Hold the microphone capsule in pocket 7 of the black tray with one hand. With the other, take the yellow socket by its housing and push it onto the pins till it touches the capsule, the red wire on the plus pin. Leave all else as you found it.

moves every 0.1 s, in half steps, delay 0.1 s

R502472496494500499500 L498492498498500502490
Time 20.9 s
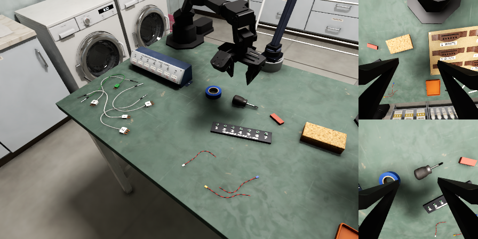C547 R541617397499600502568502427066 L608589332502600501568499426066

R490466499494494497500 L483498496500494502500
R473456507494484497500 L463504494502486500500
R442448518493466495500 L430516487508472495500
R406434526493448493500 L398524482513458493500
R377432533493434493500 L373534479517444492500
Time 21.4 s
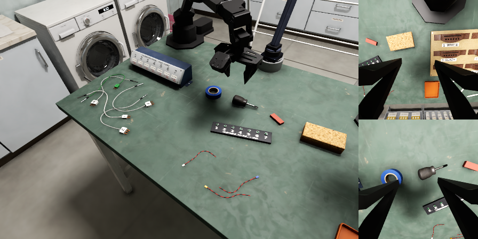C547 R536616400500600504580502440066 L601592330505600505577499436056

R363434538495426494500 L363538474519436492500
R360436544498424496500 L357540472521434494500
R364438548500422498500 L354540470524434496500
R366442548500422500500 L354540468524434498500
R366452548500420500500 L354540464526432499500
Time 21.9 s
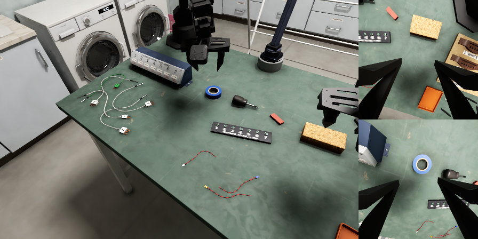C547 R512610408500600507599501486066 L577601326507597521596499471056

R364460548500420502500 L354538462526432503500
R362468548500420502500 L354538462527432505500
R362474546500420504500 L354538462525432510500
R362476546501420506500 L354538462523432512500
R366480546501420506500 L356536464523432514500
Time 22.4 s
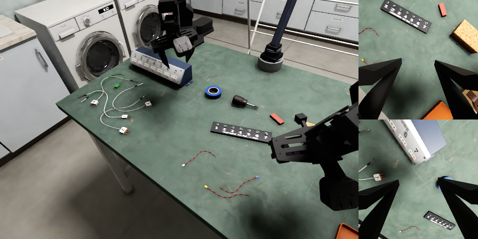C547 R486609417495599511590500544066 L550612320494592539598498518056

R370480545499422508500 L356534466524432516500
R385480540499432508500 L356532470522432520500
R407478531497446506500 L355532474520434522500
R438476520494466505500 L357530476519434524500
R465476512494482503500 L363528478517438524500
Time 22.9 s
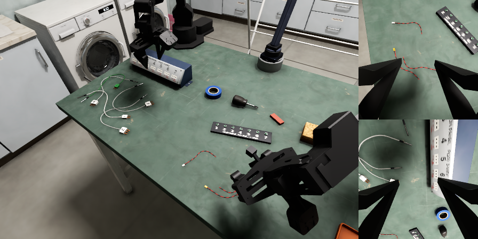C547 R463610426486599510556500583066 L521624314465582544577499564056

L382522484514448523500
L410514489510462519500
L441508494
L468502497
L482494500499496506500
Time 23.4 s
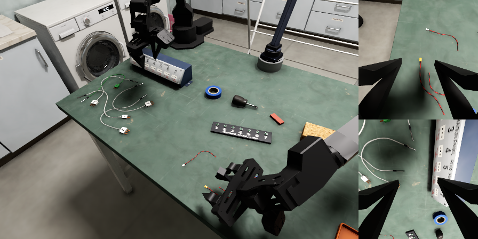C547 R461610426486599510554499584066 L507632312448576539559499581056

hold
hold
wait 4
L490486505500500504461
L491490509498502504500
L489494513
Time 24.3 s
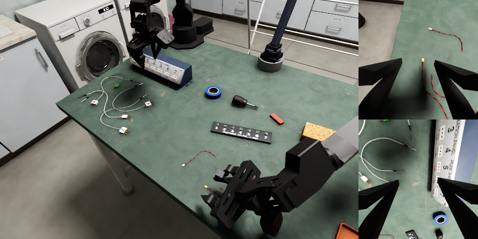C547 R461610426486599510554499584066 L506633312448576538558499581051

L488496519498504504500
L486500523
L486502525500504504500
L488502523500504504500
L490504519
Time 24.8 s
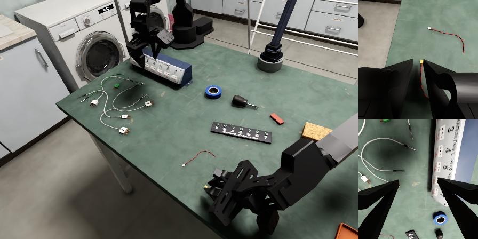C547 R461610426486599510554499584066 L505636314448576539559499581017

L491504513
L493504509498502504500
L493500507
L492496505
hold
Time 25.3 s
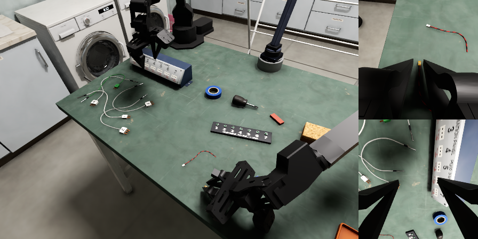C547 R461610426486599510554499584066 L505639316448576539560499580017

hold
hold
L492484505
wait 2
L492486501
L492490499500500502500
hold
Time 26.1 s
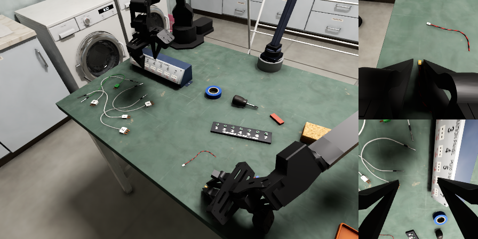C547 R461610426486599510554499584066 L505640316448576539560499580017

hold
hold
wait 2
L492488499498498502489
hold
hold
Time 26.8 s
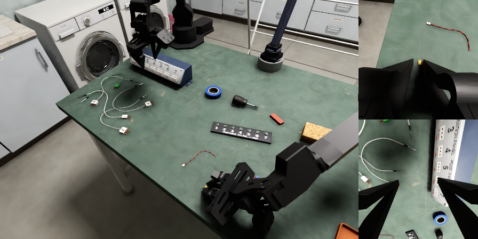C547 R461610426486599510554499584066 L505640315448576539560499580008

hold
hold
L492488503498502502497
hold
hold
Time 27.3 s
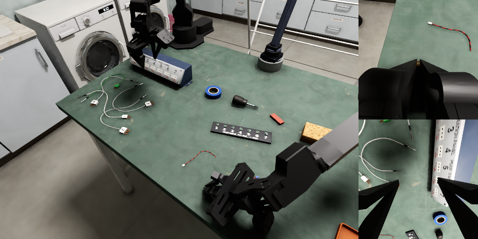C547 R461610426486599510554499584066 L505640315448576539559499580005

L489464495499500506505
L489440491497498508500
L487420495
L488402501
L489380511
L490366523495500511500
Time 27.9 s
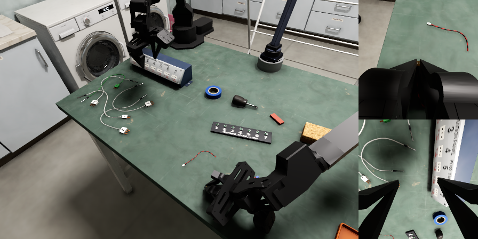C547 R461610426486599510554499584066 L505637315449576539559498581005

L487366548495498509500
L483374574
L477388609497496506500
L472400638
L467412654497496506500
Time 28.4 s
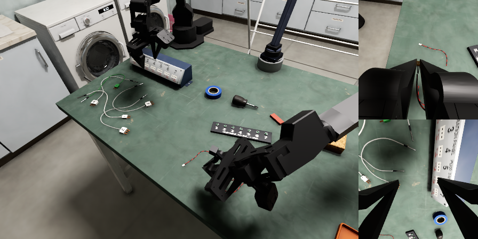C547 R461610426486599510554499584066 L504623323448577537557498582005

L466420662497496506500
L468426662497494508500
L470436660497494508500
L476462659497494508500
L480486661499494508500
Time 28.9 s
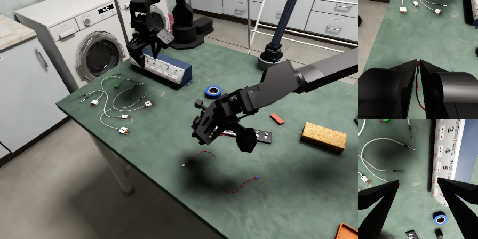C547 R461610426486599510554499584066 L498616353448578535553498585005

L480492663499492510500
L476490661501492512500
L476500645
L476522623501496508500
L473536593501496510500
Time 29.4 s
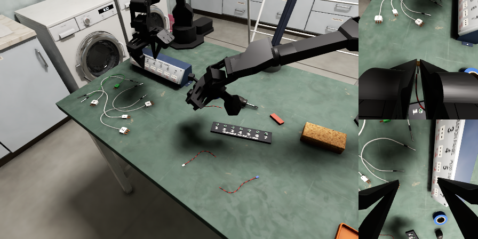C547 R461610426486599510554499584066 L495621387445577532548499588005

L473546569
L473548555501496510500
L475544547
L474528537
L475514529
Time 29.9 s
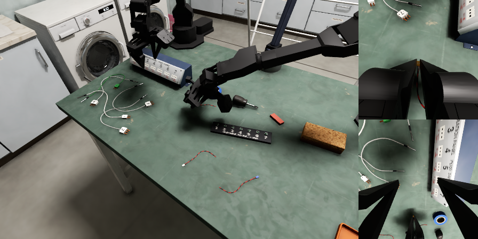C547 R461610426486599510554499584066 L493634398443577530546499589005

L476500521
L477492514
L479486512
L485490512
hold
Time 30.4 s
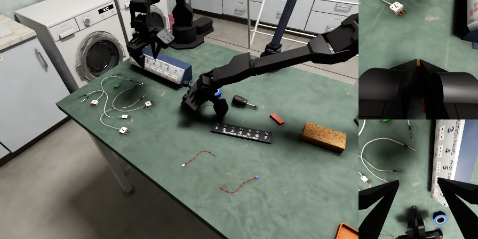C547 R461610426486599510554499584066 L490639401442576530546500589005

hold
hold
R496474498492500503490 L488474505503500506515
L486462501
L484458498501500508500
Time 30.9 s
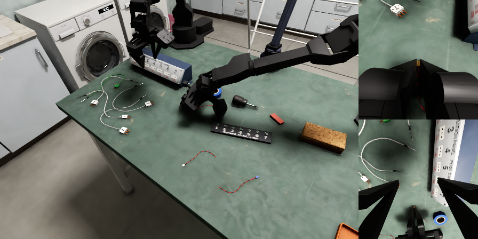C547 R461610426486599510554500584063 L489639402442575530546500589010

L483456494
L482446498
L484432500
L487418493501498506500
L498410482498496502524
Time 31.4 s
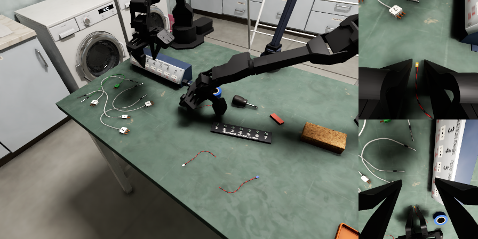C547 R461610426486599509554500584056 L489638402442576530547501588020

L525404465495496494500
R500476498494500505500 L551400447491496489500
R509490489501500512500 L581406430488498481500
R522508478511498525500 L598416420485498475500
R547530463523496544500 L608420415485498475500
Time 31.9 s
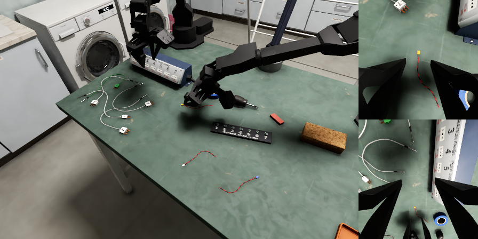C547 R460610426483598511555500584056 L499631395453585525546500589044

R569546447530492557500 L614426414485498475500
R586546433528490557500 L618440414486498477500
R593540422523490550500 L620456414486498477500
R594532414514490537500 L622470415486500479500
R591524410509490527500 L622478415486500479500
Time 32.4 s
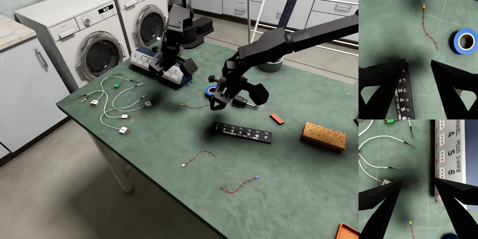C547 R474621416452583528551500586056 L523626379472595515546500589044

R586520415504492520500 L620482418486500481500
R577518426502492516500 L616486418486500481500
R555514446 L611490421488500481500
R535508464497496506500 L603494425488500483500
R516490478492500503500 L579496442491500487500
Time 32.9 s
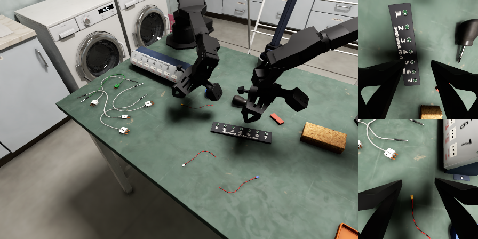C547 R489629403441575530546501589056 L547627364489599506546500589044

R505476485490500501500 L552500461
R501470490 L526506481496500498500
R501470492490500501500 L511508491498502500500
R501470492 L502502496
hold
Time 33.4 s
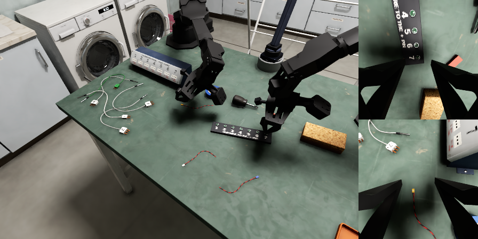C547 R490630401440575529546502589056 L556631358496600502546500589044

L500496496500500502500
hold
hold
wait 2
R503482490494498501460 L498496498500500502473
R506494483496494500460 L496500500
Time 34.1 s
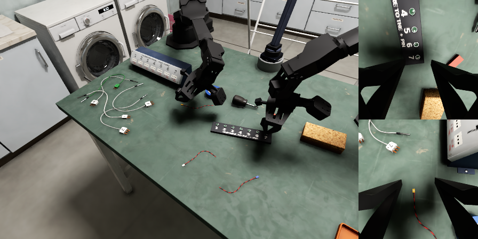C547 R490630401440575529546502589056 L556631358496600502546500589044

R510506475496492500463 L496506500
R513516471496488500500 L498514500
R514512475496490500500 L498516500498500502500
R512506479 L498518500
R510498483 L498518500
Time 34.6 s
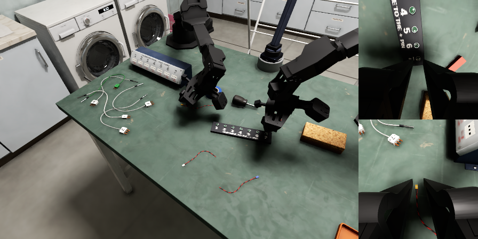C547 R491635398439574527542502591013 L556634358496600502546500589017

R507492487 L498518502
R505486491496498498500 L498516504
L498514504
L498510504
L498506504
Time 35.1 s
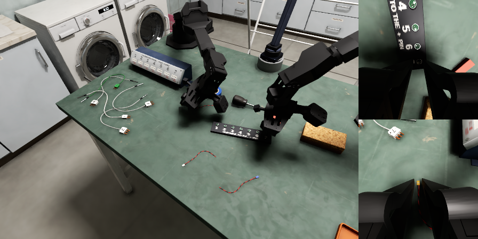C547 R491637398439574526541501591013 L556638357496600502546501589017

hold
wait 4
R505474491492498499500 L494494503500500504492
R505468491 L492484501
R505470491 L492484501
R507470491 L492484501500500504497
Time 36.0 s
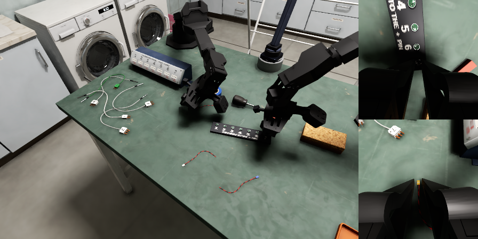C547 R491637397439574526540501591013 L556638357495600502546501589009

R505486493
R504500496496498500500
R504502496
R504496496
hold
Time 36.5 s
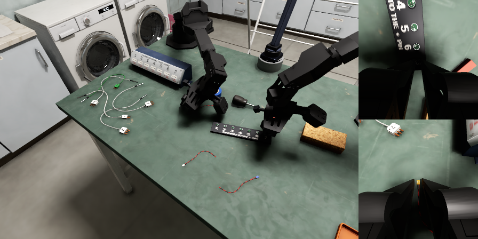C547 R491639397438574526540502592013 L556638357495600502546501589009

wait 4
R501476492492500499500 L488474501
R501460488490500497500 L488464501499500508500
R501456488 L486458501
R503458488 L484452500
R503470490492500497500 L481460492499498508500
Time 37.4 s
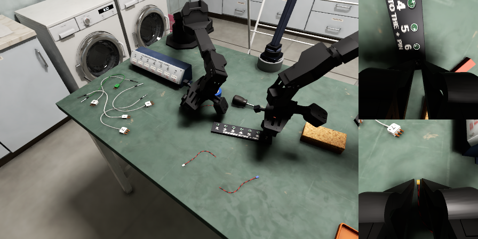C547 R491639397438574525540502592013 L556637357496600501546501589009

R503484494496500496500 L478472482501494506500
R503488494 L476482478
R504492496498500498500 L478492478501492506500
L485504487
L492510497498498502500
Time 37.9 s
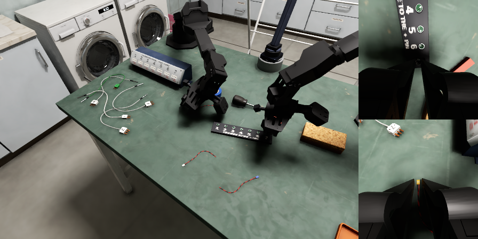C547 R491639397438574525540502592013 L555635355496600501544501590009

L494508501
L496508500
hold
L496504502500500502500
hold
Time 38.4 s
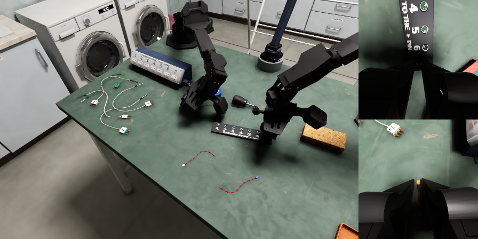C547 R491639397438574526540502591013 L554637354495600501544502590009

hold
hold
R503470492492500499500 L494494501500500502515
R503452490488500497500 L492486499500500504500
R503448490 L490482497
R505450489 L490480497501500506500
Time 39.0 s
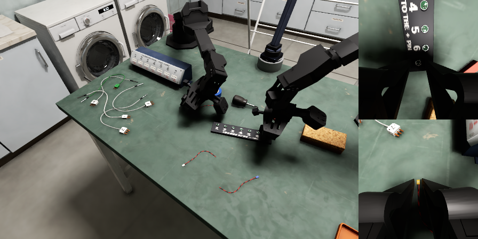C547 R491638397438574525540502592013 L554638354495600501544502590024

R501468492492502497500 L489474495501500508500
R499490494496502498500 L489468495503502512500
R500496496 L491458495506506516500
R498500496498502500500 L493450495508512519500
L493452495510530523500
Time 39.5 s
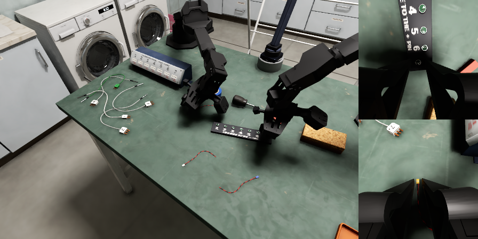C547 R492639397439575525540502591013 L554635354492600503547501588024

L493458495513546525500
L495464494519552530500
L495470494528548537500
L495472494541536548500
L495472494554524553500
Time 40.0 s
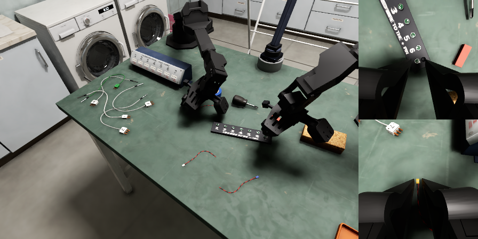C547 R492639397439575526541502591013 L554632355481596520573500568024

L497478494557512551500
L495484494557504545500
L496494498543498532500
L496506500528496517500
L496508502515496509500
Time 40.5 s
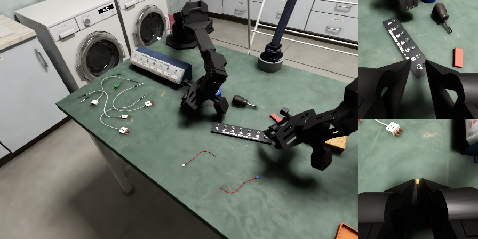C547 R492639397439575526541502591013 L555632354459574553580501560024

L496506500
hold
hold
hold
hold
hold
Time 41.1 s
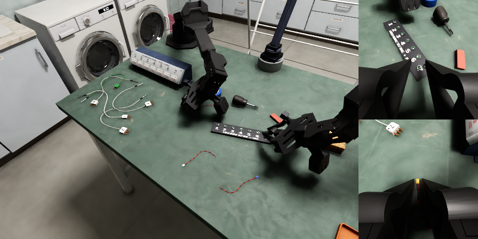C547 R492639397439575526541502591013 L554633354458572555579500561024

R498492496498500500493 L500498500500500502491
L500504502
L502510502498500500500
L502516500496500498500
L504520502
R500492498498500498497 L504522504496500500500
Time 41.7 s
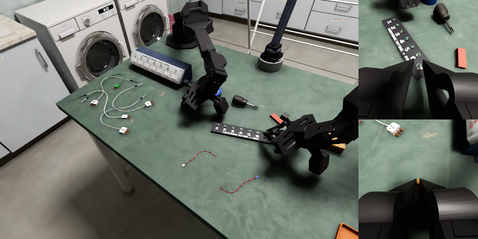C547 R491639397438575525541503591005 L555635354458573554579500561015

L504520504
L500518502
R500492498498500498505 L498512502498500502500
L496508502
hold
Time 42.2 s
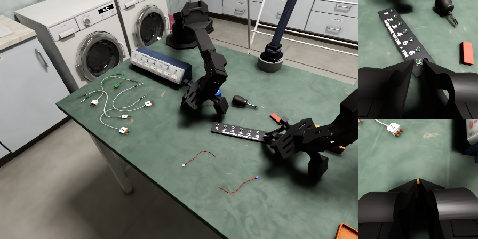C547 R491639397438574525541503591004 L556639354458574553579501561015

L500508502
hold
hold
hold
hold
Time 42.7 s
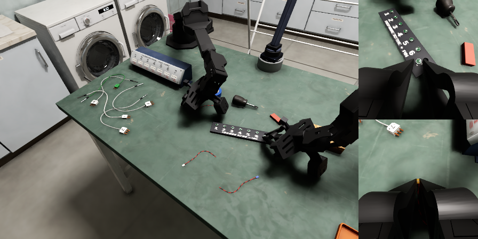C547 R491639397438574525540503591005 L555639354457573553579501562015

hold
R497474494491502493500 L498494500498502502500
R495456490486502483500 L496482498498502504500
R495442490479502470500 L494478499
R497428488474502458500
R504418483469506451500 L496486498498500504500
R512420479467510449500 L496492498500500502500
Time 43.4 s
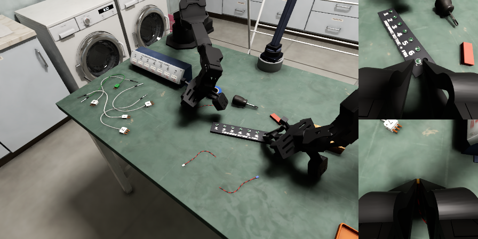C547 R492637397447582522541502591005 L556639354458573554579501561015

R524428476467514449500 L496496500
R533434471465518449500 L498500500500500500500
R539436468465520449500
R539436468463522449500
R537436468461522452500
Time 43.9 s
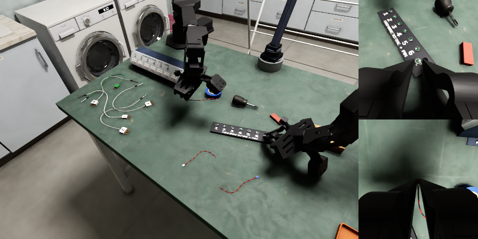C547 R496631394479597509550502587005 L556639354458573554579501561015

R539436466461522452500
R554444458461520456500
R573454450464518457500
R590464439464516459500
R603470429464514463500
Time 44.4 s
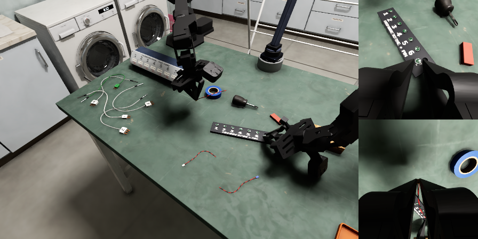C547 R505627388510599490562502578005 L556639354458573554579500561015

R613472424464512463500
R619478422466512465500
R617480422464512465500
R615478422464514465500
R613478422462514466500
